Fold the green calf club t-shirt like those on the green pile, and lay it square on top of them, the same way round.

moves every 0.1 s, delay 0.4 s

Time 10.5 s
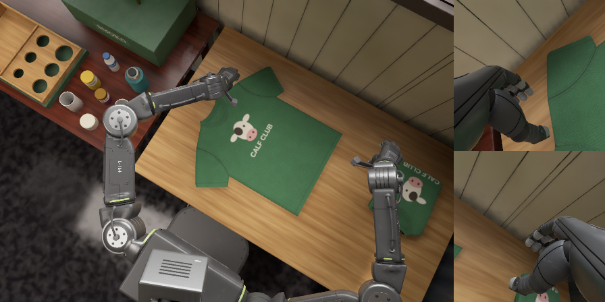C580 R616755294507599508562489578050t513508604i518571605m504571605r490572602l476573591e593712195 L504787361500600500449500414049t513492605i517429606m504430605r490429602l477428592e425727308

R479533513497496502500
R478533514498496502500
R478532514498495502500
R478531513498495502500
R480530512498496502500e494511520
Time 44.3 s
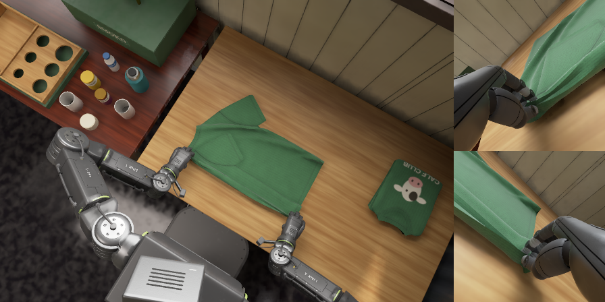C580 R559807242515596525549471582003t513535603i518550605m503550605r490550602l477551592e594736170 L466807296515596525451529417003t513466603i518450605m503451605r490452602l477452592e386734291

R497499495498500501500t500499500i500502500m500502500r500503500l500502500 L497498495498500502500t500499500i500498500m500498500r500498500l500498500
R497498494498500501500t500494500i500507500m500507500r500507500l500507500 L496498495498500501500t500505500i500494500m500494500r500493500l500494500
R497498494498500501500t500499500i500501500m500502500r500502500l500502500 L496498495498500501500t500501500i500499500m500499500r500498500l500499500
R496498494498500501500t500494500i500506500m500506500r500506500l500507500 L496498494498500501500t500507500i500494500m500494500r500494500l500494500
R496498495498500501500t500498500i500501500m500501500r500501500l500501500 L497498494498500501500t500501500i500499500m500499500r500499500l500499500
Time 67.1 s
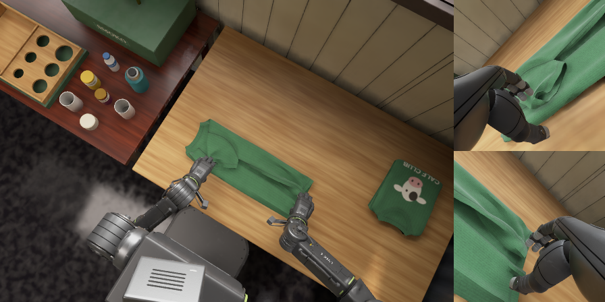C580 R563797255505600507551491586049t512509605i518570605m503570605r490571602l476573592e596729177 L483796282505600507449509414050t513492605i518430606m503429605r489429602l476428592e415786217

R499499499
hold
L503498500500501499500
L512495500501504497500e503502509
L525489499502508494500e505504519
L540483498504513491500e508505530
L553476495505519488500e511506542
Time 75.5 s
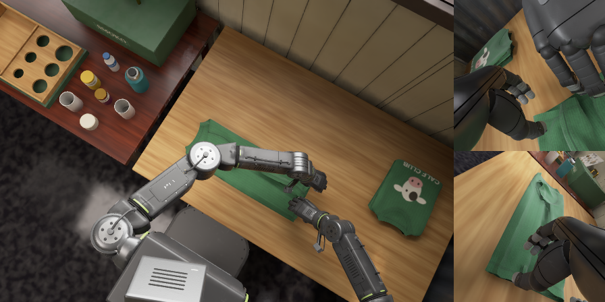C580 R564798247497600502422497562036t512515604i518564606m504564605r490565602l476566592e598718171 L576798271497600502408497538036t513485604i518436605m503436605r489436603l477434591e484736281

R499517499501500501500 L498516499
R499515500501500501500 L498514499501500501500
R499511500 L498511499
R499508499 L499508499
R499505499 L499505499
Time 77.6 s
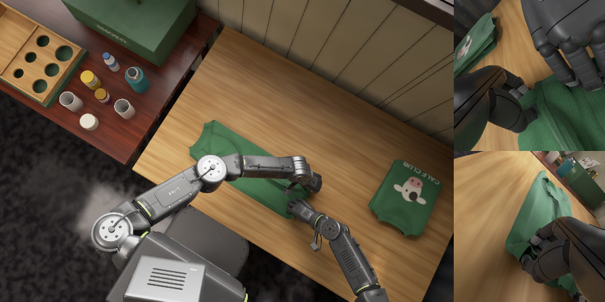C580 R563809247493600505422491562001t514539599i518553604m503554603r490555602l477556592e597724174 L575809271493600504408492538002t514462599i518447604m503447603r489447603l477445591e487741274

R497502501t500505499i500492498l500497500 L495500502t500499500i500507499
R497502501t501510496i500490497m500495499r500497500 Lt501491497i499511497m500505499
R497502501i500490497m500495499l500499500 L496501501t501486493i499513495m500506498l500501500
R497503501t503520490i500485494m501492498r500497499l500499500 L495501502t502479489i499517493m500508497r500502500l500502500
R497503501t503520489i500484494 L495501502m500508497
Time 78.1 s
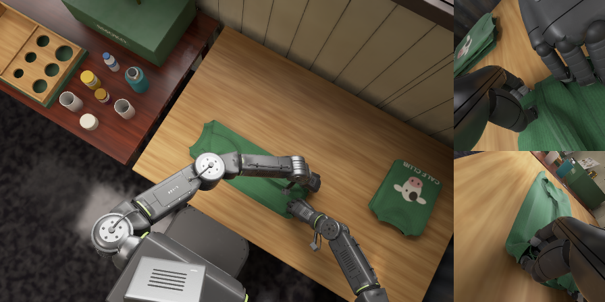C580 R563809248493600505422491562001t514538600i517551604m503551604r490550603l477551592e597724175 L574809272493600504408492538002t514463601i518448605m504448604r489451603l477450591e486741276

R496503501t503522487i499483493m501492497l500499500 L495501502t503479488i500518493m500508497
Rt502523487m500491497r500498500l500498500 L495501502t504478487i501520492m500509497r500502500l500502500
R496503501i498482492m500491496r500498500 Lt504478487
Rr500498500 L495501502i500521491m501509496
R497503501t503523486i498481492m500490496r500498500l500499500 Lt503476486m501510495r500502499l500501500
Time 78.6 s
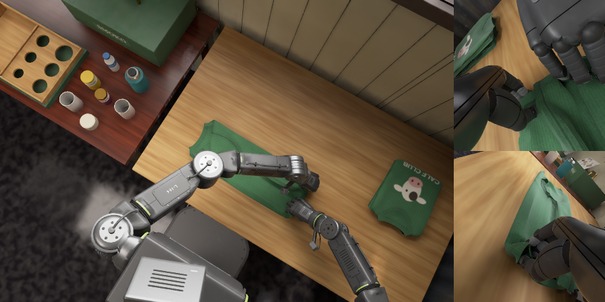C580 R562809248493600505422491562000t515538601i519551605m504550604r490548602l477549592e597724175 L573809272493600504408492538000t513462601i516448605m503450604r489453603l477452591e485741278

hold
Lm500510496
R498503500r500498499 Li496521491l500501500
Rt503524486l500499500 Lr500501500
Li495521491m501511495
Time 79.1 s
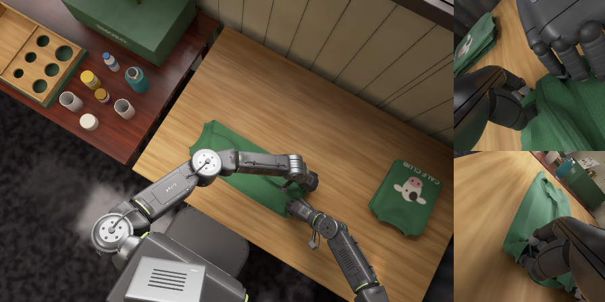C580 R562809249493600505422491562000t514538601i517551605m503549604r489546603l477547592e597724176 L572809273493600504408492538000t515462601i520448605m503450605r489455602l477454591e484741279

Ri500480492r500499500 Lt500475485r500501500l500501500
Rm501490496 Lr500501500
L498502500i495522491
Rr500498500 Lr500501500
Rt504525485l500499500
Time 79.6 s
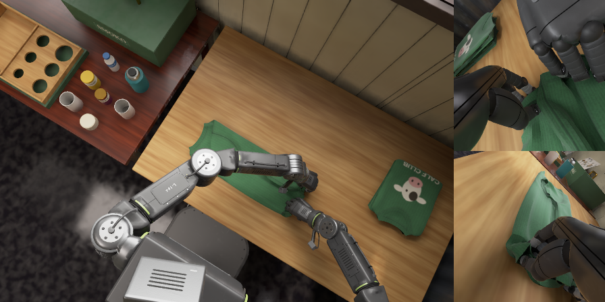C580 R561809249493600505422491562000t514539601i516551605m503549604r489546602l477546592e597724176 L572809273493600504408492538000t516462601i521449606m503451605r489456602l477455591e484741279

Ri503480491 Lt502475485i498523490m501510495r500501500l500501500
hold
R498500500 L498499501
R497496501 L497495501
R494490502 L495489502
R491484504 L493482503
R488478505 L490477505
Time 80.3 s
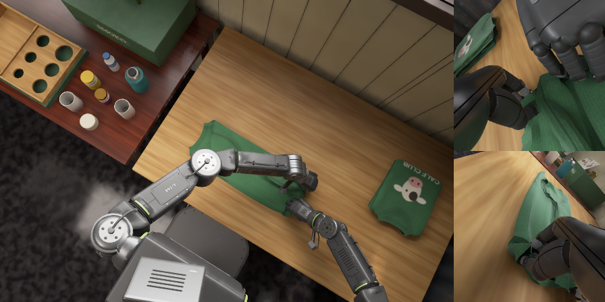C580 R561809249493600505422491562000t513538601i514551605m503549605r489545603l477545592e597724176 L572809272493600504408492538000t515462601i518448606m502452605r489457602l477456591e483741279

R485475507499500499500e502486506 L487475506500500499500
R484475508e502484510 L484475508499500498500
R482476510499500498500e502484512 L482476510
R481477511499500498500e501486515 L480476511498500498500
R480477511499500498500 L479477511
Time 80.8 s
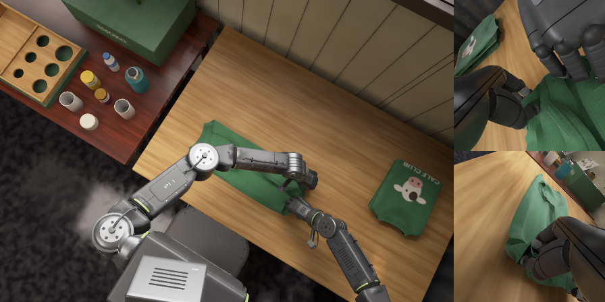C580 R559803250493600504422492562000t513539601i514551605m504549605r489544603l477545592e598721176 L570803274493600504408492538000t515462601i519448606m502452605r489458602l477456591e480738285

R479477511498500498500 L479477511498500498500
R479477511498500498500 L480477511498500498500
R479477511498500498500 L480477511498500498500
R479477511499500497500 L479477512498500498500
R479478512499500497500 L479478512498500497500
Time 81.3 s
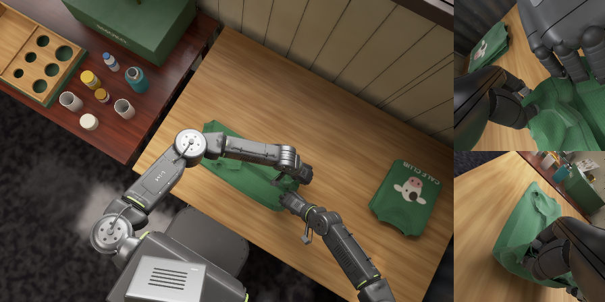C580 R552794255496600503422495562000t513539601i514551605m504549605r489544603l477545592e598715182 L562793278495600503408495538000t515462601i519448606m502452605r489458602l477456591e470733294

R479478512499500497500 L478478513
R478479512499500497500e495483525 L478480512498500498500
R478480512498500498500m500490495 L478480513498500498500
R477482513498500498500 L478482513498500497500
R477484513498500498500 L477483514
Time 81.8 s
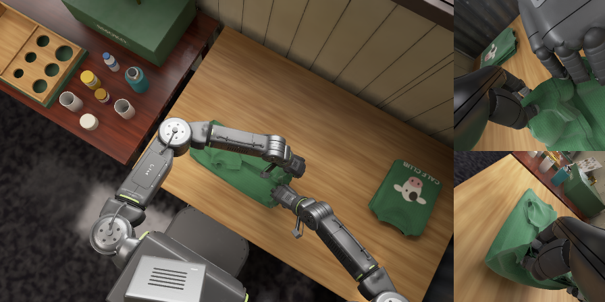C580 R544784259499600501422499562000t513538601i514551605m504549605r489544603l477545592e597709190 L555784283499600501408499538000t515462601i519448606m502452605r489458602l477456591e460730300

R476485514499500497500 L476485514499500497500e475494509
R476486514499500497500 L476486514499500498500
R475486514e487486530 L475487514498500498500
R475487514499500498500e486486530 L475487514498500498500
R474488514499500498500 L474488515498500498500
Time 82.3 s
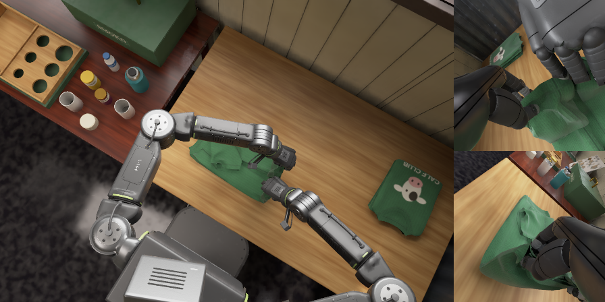C580 R535777265503600498422504562000t513538601i514551605m503549605r489544603l477545592e594702200 L546777288503600498408504538000t515461601i519448606m502452605r489458602l477456591e449727305

R474489514499500498500 L474489515499500498500
R475491514499500498500 L476491514499500498500
R478492513499500498500 L478492513499500498500
R482494510 L482494510
R487496507500500499500 L487496507
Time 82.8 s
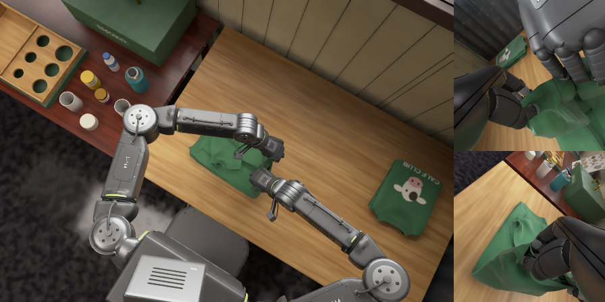C580 R525772271506600496422507562000t513538601i514551605m503549605r489544603l477545592e589697212 L536771294507600496408508538000t515461601i519448606m502452605r489458602l477456591e437726307

R492498503 L492497503
L496498501499500500500
hold
R499499499
L500500499
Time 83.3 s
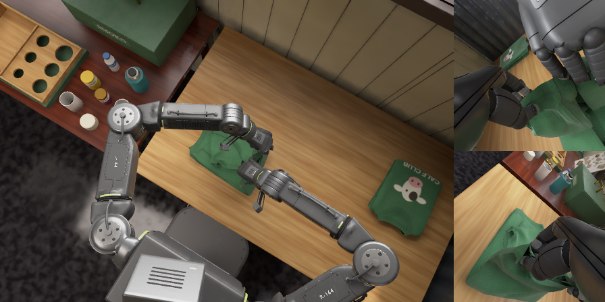C580 R517769276509599495422510562000t513538601i514551605m503549605r489544603l477545592e584695219 L528769299509599495408510538000t515461601i519448606m502452605r489458602l477456591e429726307

hold
hold
hold
hold
R497500501 L497500500
R493501503500500499500 L494500503
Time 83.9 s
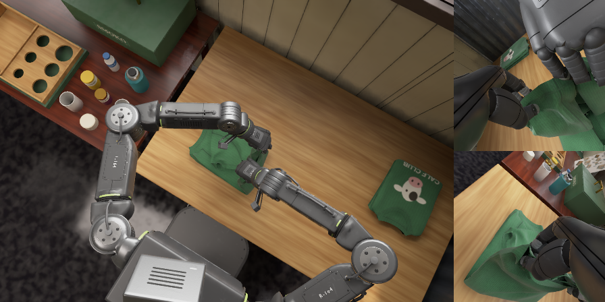C580 R517769276509599495422510562000t513538601i514551605m503549605r489544603l477545592e584695220 L528769299509599494408510538000t515461601i519448606m502452605r489458602l477456591e429726307

R488502506499500499500 L489501506500500499500
R484503509 L485503508
R480504511499500499500 L481505511
R477506513e480499524 L479506512499500499500
R476507514500500498500e478501525 L478507513499500499500e481504497
R476509514e478503525 L478508513499500498500e480504497
R477509514500500498500 L478510513e482503497
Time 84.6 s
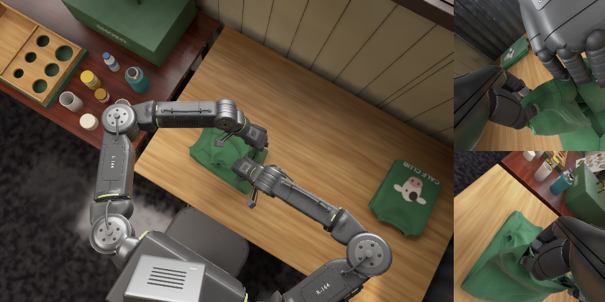C580 R511770279510599494422512562000t513538601i514551605m503549605r489544603l477545592e580695225 L522770302510599494408511538000t515461601i519448606m502452605r489458602l477456591e425727307

R478510513 L479510513499500499500
R478511512499500499500 L479511512499500499500
R479512512499500499500 L480511512
R479512512 L480512512499500499500
R480513512500501498500 L481513512
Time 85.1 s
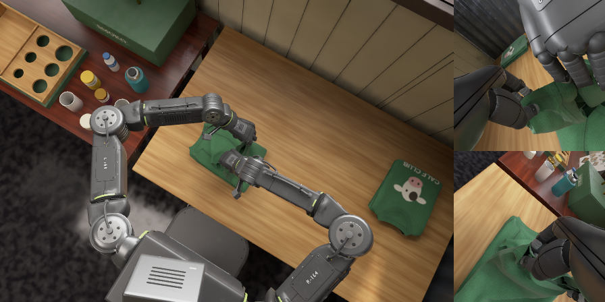C580 R502774285512599493422514561000t513538601i514551605m503549605r489544603l477545592e571696235 L514773308512599493408514538000t515461601i519448606m502452605r489458602l477456591e417729305

R481514511 L481514511499500498500
R481516511500500498500 L481516511
R481518510 L481518510
R482519510499500498500e476513515 L482519511499500499500
R483520510 L483520510499500498500
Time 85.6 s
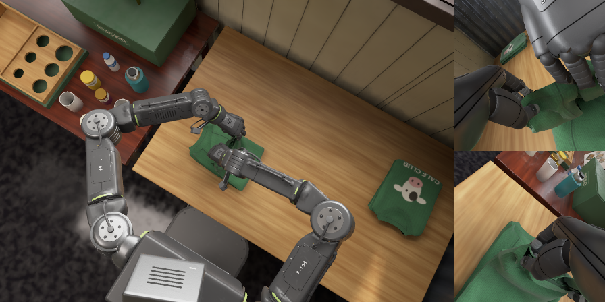C580 R494779290514599491423517562000t513538601i514551605m503549605r489544603l477545592e562701242 L506779313514599491409516538000t515461601i519448606m502452605r489458602l477456591e410731303

R483520510500500498500e479522512 L483521510t502475485
R484521509e483529509 L483522509500500498500e496506497
R485521509500500499500e486534507 L484521509e496508496
R486522508e486536505 L485522509i498524489m502511495e498509496
R486522508e487537503 L486522508500500500500r500501500e500510496
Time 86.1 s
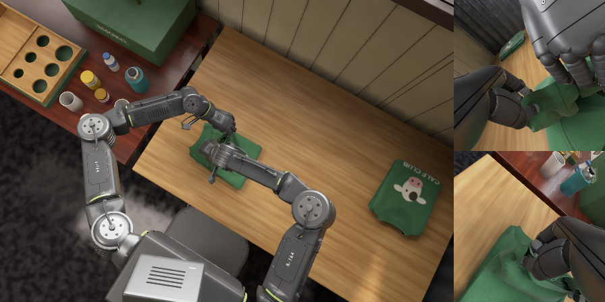C580 R486787295517598490423520561000t513538601i514551605m503549605r489544603l477545592e553707248 L498787318517598490409519537000t515461601i519448606m502452605r489458602l477456591e406735301

R487521507e486536502 L488521507
R489519506e489534499 L490518506
R492515504e490528499 L492515504
R495511502e493523498 L494511503
R497507500
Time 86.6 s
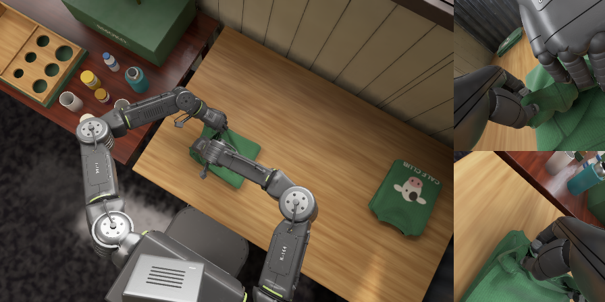C580 R479797299518598489424521561000t513538601i514551605m503549605r489544603l477545592e547721250 L492797322518598489410521537000t515461601i517448606m504452605r489458602l477456591e405738299

R499503499
hold
hold
hold
hold
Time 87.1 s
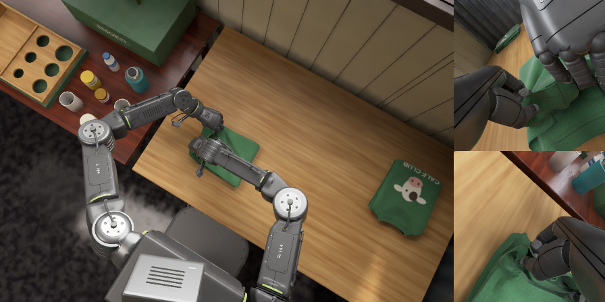C580 R477801300518598489424521561000t513538601i514551605m503549605r489544603l477545592e545729249 L490801323518598489410520537000t515461601i517448606m504452605r489458602l477456591e405740298

R501499498 L501499498
L502499497
hold
R501500498
hold
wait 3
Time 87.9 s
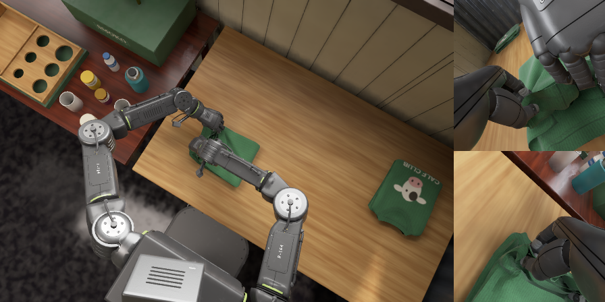C580 R478801300518598490424520561000t513538601i514551605m503549605r489544603l477545592e545729249 L490801323518598490410520537000t515461601i517448606m504452605r489458602l477456591e405740298

R498499500 L498499500
R496499501501500501500t503519490i503483493m501493497r500501500l500502500e497509499 L496500502501500501500t501481490i500520492m500508496r500498500l500499501
R494499502502500502500t501502499i503493498m501500499r500507500l500507500e497512498 L494500503501500502500t499499499i501508497m500500499r500493500l499493501
R494500503502500503500t499491503i503499500m501502501l500506500e498513497 L493500503502500503500t498509503i500503499m500499500
R494500503t498483503i502506500m500509500r501507499l500508500e497512497 L493500503t497517503i499496499m500493500r501491500l500488500
R494500502502500503500t498488502i502502500m500504500r500503500l500504500e496513498 L494500502502500503500t497512502i499499499m500498499r500495500l501496499
R493500502t499489501i501507500m500506500r500507500l501507500e496513497 L494500502t498512501i500494500m500494500r500492500l501494499
R493500502502500502500t500498500i500501500m500501500r500504500l500503500e495511498 L494500502501500503500t500502500i500499500m500499500r500496500l501498500
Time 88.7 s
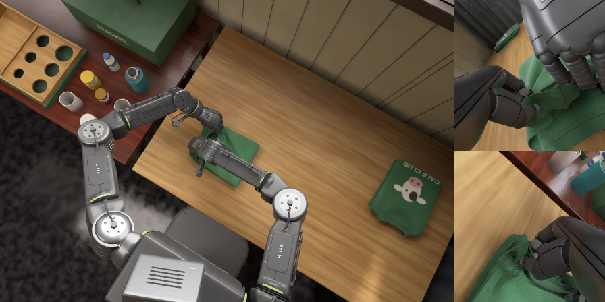C580 R476801301516598491423518561002t514536602i517551605m503550605r489549603l477550592e544732249 L488801324516598490409518538002t515464602i518449606m504450606r489453602l476451592e404740298

R494501503502500502500t501494500i499507500m500506500r500508500l500508500e494512498 L494500503501500502500t500505500i500494500m500494500r500492500l500492500
R494500503502500503500t501499500i500502500m500502500r500503500l500503500e495512497 L493500503502500502500t501500500i500498500m500498500r500497500l500497500
R494500503t500494500i500507500m500506500r500507500l500507500e494513497 L493499503502500502500t500506500i500493500m500493500r500493500l500493500
R493500502501500502500t500495500m500505500e494512497 L493499503502500502500t500506500i500494500m500494500r500494500l500494500
R493500502501500502500m500504500e493511498 L493499503501500502500t500505500r500495500l500495500
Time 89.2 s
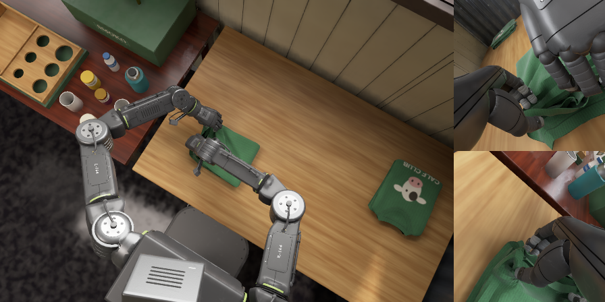C580 R473802303513599492423515562022t512522605i518556605m503556605r489556602l477558592e543737248 L486802325513599492409515538021t512478605i518445605m503445605r490445602l477443592e404739298

R492500503502500502500t500499500i500501500m500501500r500501500e492511498 L493499504501500502500t500501500i500499500m500499500r500499500l500499500
R492499504502500502500t500499500i500501500m500501500r500501500l500501500e491510498 L493499504501500502500t500501500i500499500m500499500r500499500l500499500
R492499504502500502500e491510498 L493500504501500502500
R493500503501500502500e491509498 L492500503502500502500
R493499503501500502500t500499500e490510498 L492500503502500502500t500501500i500499500m500499500
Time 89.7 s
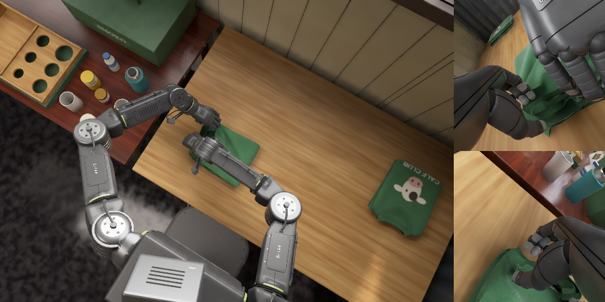C580 R470802305510599494422512562035t513515605i518564605m503564605r489564602l477565592e541742247 L483802327510599494408512538035t512484605i518437605m503437605r489436602l477434592e402738298

R493500503501500502500 L493499503501500502500
R494499503502500502500 L494499503501500502500
R495500502502500502500 L495499502501500502500
R496499501l500501500 L496499501501500502500t500501500l500499500
R497498500501500502500 L497499500501500502500
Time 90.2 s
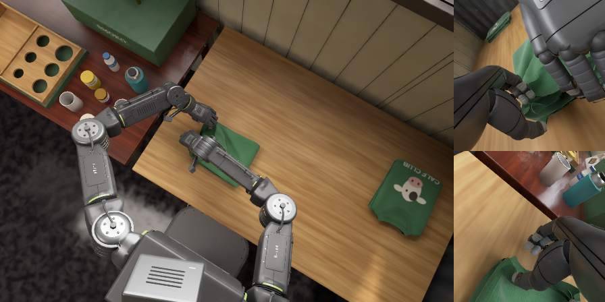C580 R467802307507600495422509562037t512515605i518564605m503564605r489565602l477566592e537745246 L479802329507600496408508538037t512485605i518436605m503436605r489435602l477434592e401737298

R497497500501500502500 L497498500501500502500
R498496500 L498496500501500502500
R498495500501500501500t500499500i500501500m500501500r500501500 L498495500i500499500r500499500
R499494500501500501500 L499493500501500501500
R499493499501500502500 L499492500501500501500
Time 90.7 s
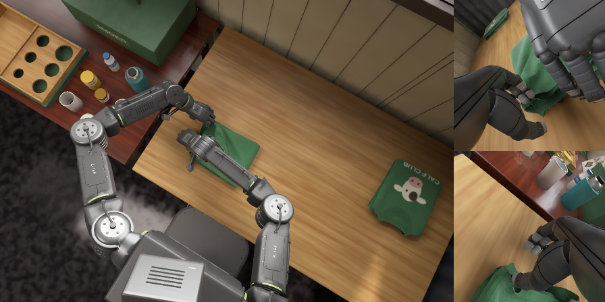C580 R465802308504600497422505562037t512514605i518564605m503564605r489565602l476567592e536746245 L477802331504600497408505538038t512486605i518436605m503435605r489435602l477433592e401736298

R499491499 L499491499501500502500
R499490499501500501500l500501500 L499490499t500501500m500499500
R499489499501500501500 L499489499501500501500
R500489499501500501500 L500488499501500501500
R500488499501500502500 L500487499501500501500
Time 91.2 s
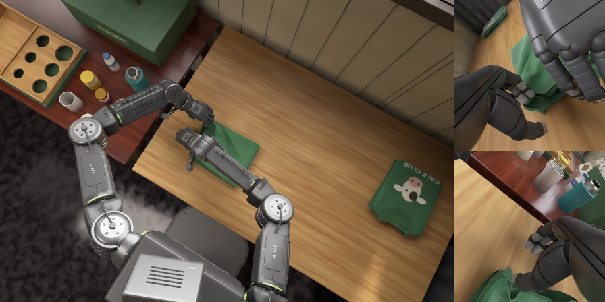C580 R464800308503600498422503562039t512514605i518565605m503565605r489565602l476567592e536746246 L476800331503600498408503538038t512486605i518435605m503435605r489435602l477433592e400735298

R500488499 L500488499501500502500
R500491498501500501500 L500491499
hold
hold
hold
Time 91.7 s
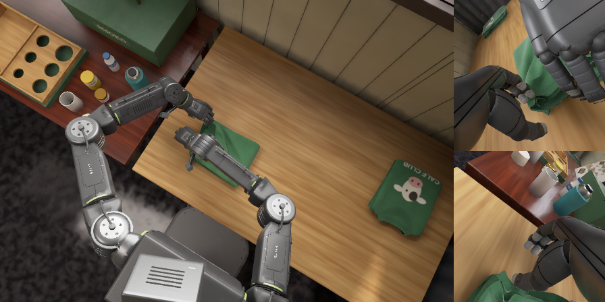C580 R464796309501600499422501562039t512514605i518565605m503565605r489565602l476568592e538745246 L476796331501600499408501538040t512487605i518435605m503434605r489434602l477433592e399733299

hold
R505496497t500499500i500501500m500501500r500501500 L499495499500499500500i500499500r500499500l500499500
R509492495t500498500i500502500r500502500l500501500 L497491499500498500500t500501500m500499500r500498500l500498500
R516486491500499500500m500501500 L494484500501496500500i500499500
R523482488t500498500i500502500m500502500r500502500l500502499 L492479500501495500500t500502500i500498500m500498500r500498500l500498500
R529480486500498500500 L490475501500493500500
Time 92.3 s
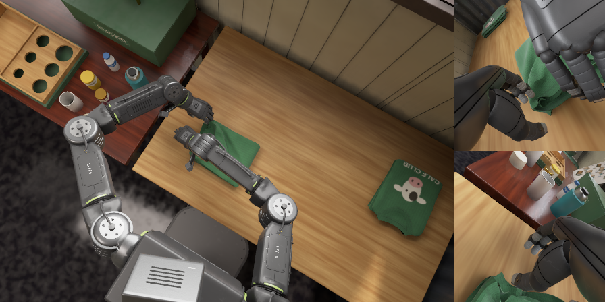C580 R464794309500600500422500562039t512514605i518565605m503565605r489566602l476568592e539744246 L476794331500600500408500538040t512487605i518435605m503434605r489434602l477433592e399732299

R534481484500498500500t500498500i500502500m500502500r500502500l501502500e535490490 L489473500500493500500t501502500i500498500m500498500l500498500
R537486483500497500500 L489472499500492500500r500499500l500499500
R539491483499497500500t500498500i500502500m500502500r500502500l500502500 L489473499500492500500i500499500r500499500
R540496483499497500500l500501500 L490475498500492500500t500501500
R541498483499497500500t500498500i500502500m500502500r500502500l500502500 L490476497500492500500i500499500m500499500r500499500l500499500e488487495
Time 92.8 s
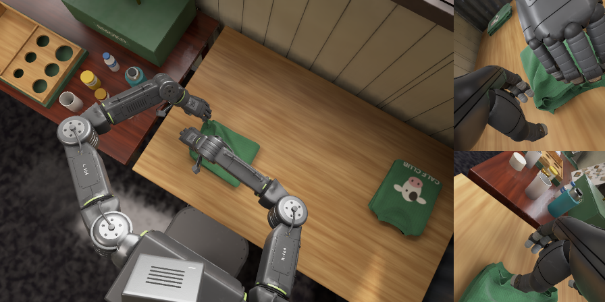C580 R472788305500600500421500561044t512511605i518568605m503568605r489568602l476569591e550742243 L473787332500600500405500532043t512489605i518433605m503433605r489432602l477430592e394728297

R542500483500497500500 L491477497500492500500e487486494
R543500484t500498500i500502500m500502500r500502500l500502500 L491478496499492500500t500501500i500499500m500499500r500499500
R543501484500497500500l500501500 L491479495499492500500
R543501485t500498500i500502500m500502500r500502500l500501500 L491480495500492500500t500501500i500499500m500499500r500499500
R544502484499497500500 L491482494500492500500t500501500
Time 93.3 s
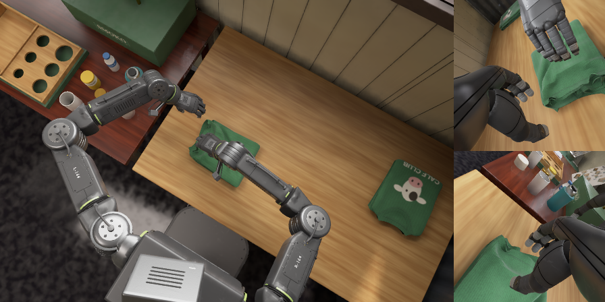C580 R490786298500600500418500557049t512509605i518571605m503570605r489571602l477573592e564740235 L468775332500600501402500520046t513490605i518431605m503431605r489431602l476428592e387723294

R544503485t500498500m500502500l500501500 L492483494500493500500t500501500i500499500m500499500r500499500l500499500
R542504486499497500500r500501500 L493485494500493500500
R538504488i500501500l500501500 L495488494500494500500
R531504490500498500500 L496491494500495500500
R523503492 L497494495500496500500
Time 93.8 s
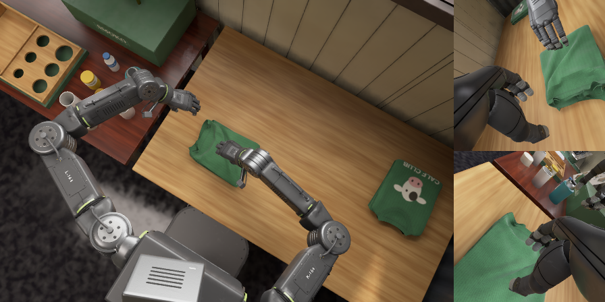C580 R506786293500600501416500555053t512507605i518573605m503572605r489573602l477574592e576740224 L465768330500600500400500509048t513491605i518430605m503430605r489430602l476428592e382719291

R514501495 L498496497
hold
hold
hold
hold
